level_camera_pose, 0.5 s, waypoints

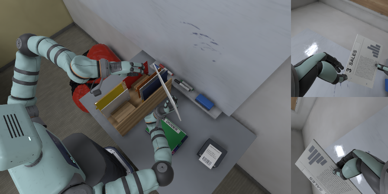R 56 688 330, -8 -99 10, 96 -5 26, 0, tips 13 32 104, 17 43 106, 4 42 105. L -67 541 375, 57 77 28, -81 59 3, 15, tips 13 -26 105, 18 -53 105, 3 -53 105. Base. Camera 1872, -7 89 45, 100 8 0
R514672333492401510596495526000t500500500i500500500m500500500 L483635344557577528419559503015t500500500i500500500m500500500 B500500500

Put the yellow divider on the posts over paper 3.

R508699325541413529579550536000t504530484i498480489m501489494 L461666357555582516418549529015
